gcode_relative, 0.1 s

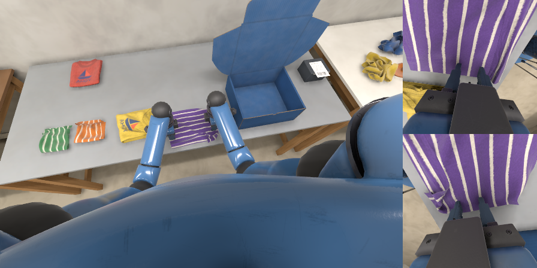R 463 -151 814, 0 0 -100, 100 1 0, 40. L 454 72 815, -1 0 -100, -100 -5 1, 40. Base. Camera 88 -12 1594, 39 -8 -92, -20 -98 0

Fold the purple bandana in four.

T1 G91 G1 X0.3 Y0.0 Z-1.3
